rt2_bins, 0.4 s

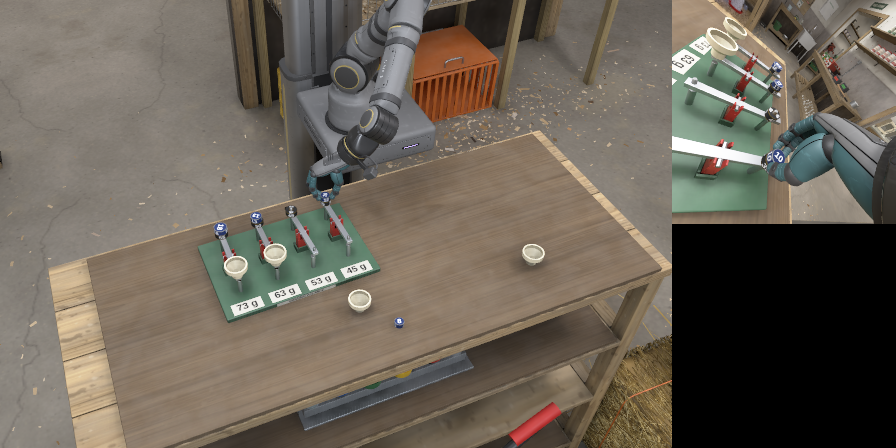R 369 -197 100, 0 -3 -100, -44 -90 3, 15, tips 12 24 104, 20 52 105, 5 52 105. Base. Camera 1426 -585 1160, -65 25 -72, 37 93 -1

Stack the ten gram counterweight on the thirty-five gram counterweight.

0 128 129 132 128 128 129 184 128 123 129 128 133 128 128 133 129 128 128 128
